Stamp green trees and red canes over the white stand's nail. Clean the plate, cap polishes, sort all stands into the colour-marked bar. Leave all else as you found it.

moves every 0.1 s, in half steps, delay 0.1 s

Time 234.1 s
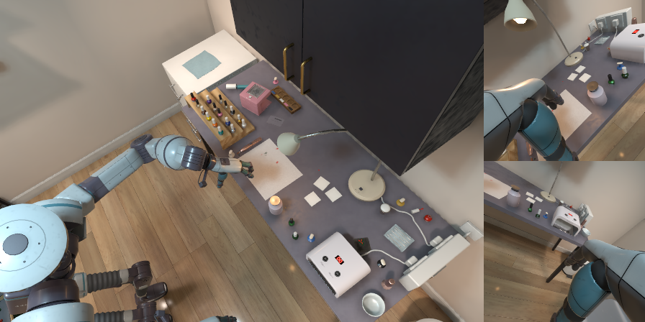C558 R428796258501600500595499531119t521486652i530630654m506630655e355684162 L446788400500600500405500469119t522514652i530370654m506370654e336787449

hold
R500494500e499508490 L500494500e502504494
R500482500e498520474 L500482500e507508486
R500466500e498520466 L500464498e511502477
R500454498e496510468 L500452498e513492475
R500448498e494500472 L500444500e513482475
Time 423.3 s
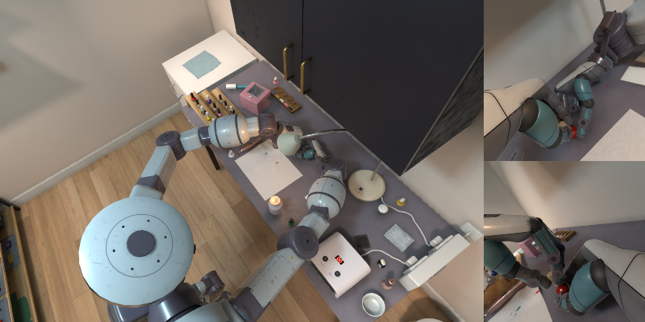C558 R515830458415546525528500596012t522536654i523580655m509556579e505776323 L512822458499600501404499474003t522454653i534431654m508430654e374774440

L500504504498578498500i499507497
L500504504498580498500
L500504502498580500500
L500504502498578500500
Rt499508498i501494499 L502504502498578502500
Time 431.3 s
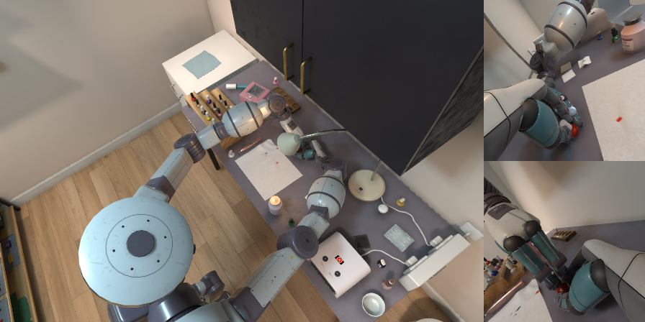C558 R515830458415546525528500596011t522537654i523580655m509556580e505776324 L512823460501600500438501579000t521452652i534426654m508437652e400776436

Ri501492498 L506504500500576502500
Rt500509498i502490498 L506504500502576504500
Rt499507498i501492498m500500499 L506504500502576504500i498511496m501500500
L506504500502576504500
Rt500508498i501491498 L504504498502576502500
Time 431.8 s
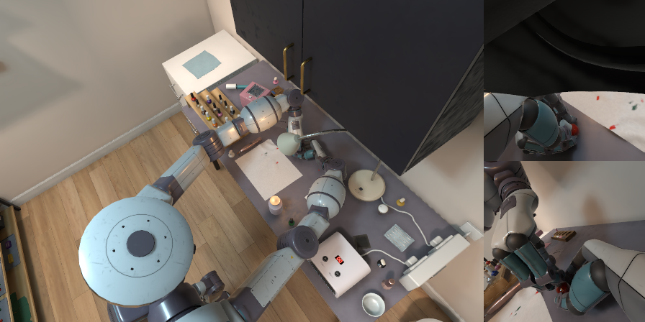C558 R515830458414545525528500596011t522537653i523580655m509556579e505776324 L513823460501600499502501600000t521452652i534426654m509436652e424767432

Rt500510497i502489497 L504504498502576502500
Rt500511497i502487497 L504504496502578502500
Rt500506498i501493498 L504504498502560504500
Ri501493499 L500504502502530504500
hold
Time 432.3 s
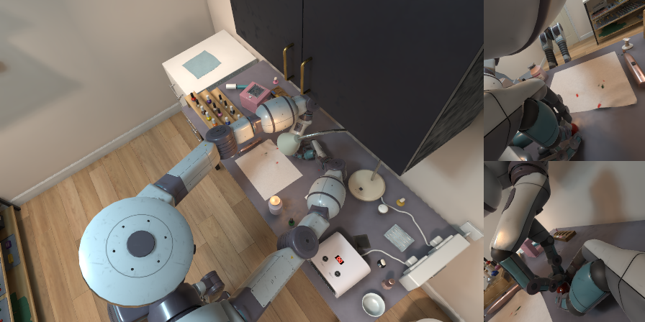C558 R515830458414545525528500596011t522537653i523580655m509556579e505776324 L514823459500600499553501585000t521452652i534426654m509436652e437756428

hold
Rm500500501
L500500500500500500500
hold
hold
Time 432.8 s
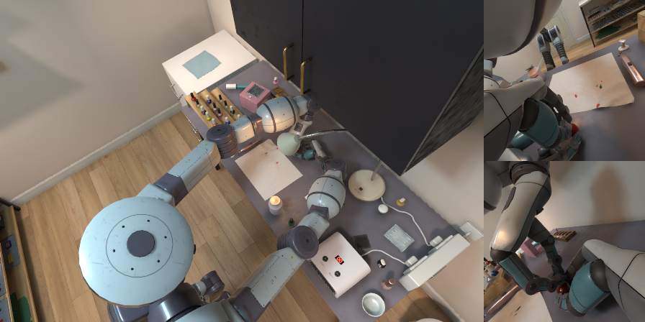C558 R515830458414545525528500596011t522536653i523580655m509556580e505776324 L514823459500600499554501584000t521452652i534426654m509436653e437756428

hold
Lt502492498i499507498
Lt500499500i500501500
Lt500501500i500499500m500499500
hold
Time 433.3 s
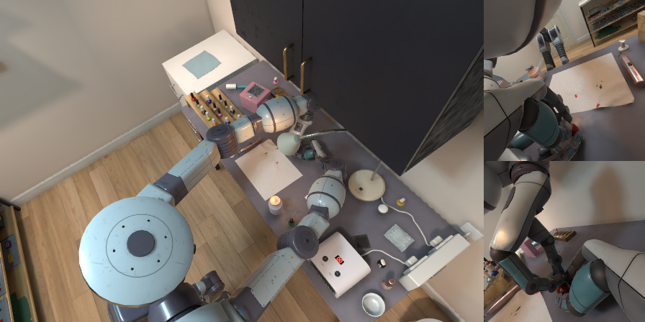C558 R515830458414545525528500596011t522536653i523580655m509556580e505776324 L514823459500600499554501584002t521453653i535425655m509436653e437756428

Lt500501500i499499500m500498500
Lm500498500
Lt500504500i500496500m500494501
Lt500506500i500495499m500488501
Li500495499m500486502
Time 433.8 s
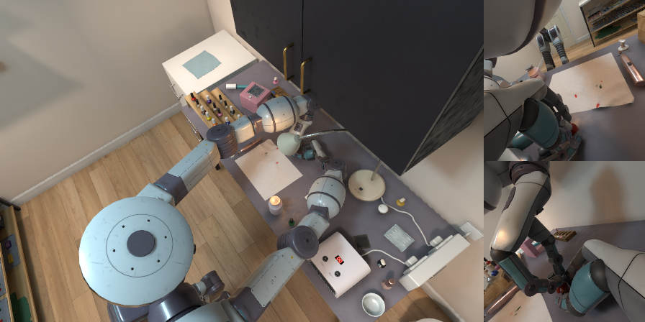C558 R515830458414545525528500596011t522536653i523580655m509556580e505776324 L514823459500600500554501584011t520457653i534421654m509430653e437756428

Lt501504500i500498500
L500502500500490500500i500501501m500498501
L500502502502462500500t501501501i500503501m500502501
L498502504500438500500i500504500
L496500504500430498500
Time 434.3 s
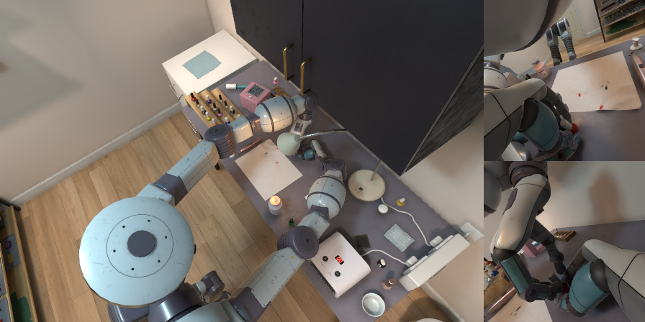C558 R515830458414545525528500596011t522536653i523580655m509556580e505776324 L514823459499600500532500595018t521461653i534421655m509423655e433758431

L496500502500428498500
Rt501507499i501492498 L496498502498428498500e412524529
Ri501493498 L496498500498426498500
L496498500498426498500
L496500500498428496500
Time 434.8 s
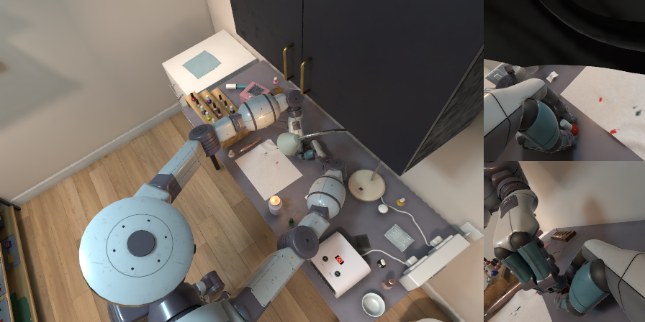C558 R515830458414546525528500596011t522536653i523580655m509556580e505776324 L513823460498600501474499596017t521460654i534423655m509423655e416763437

L496498500500428496500
L496500498500428496500e401514516
L496500498498428496500
L496498498498426496500
L496498496500426498500
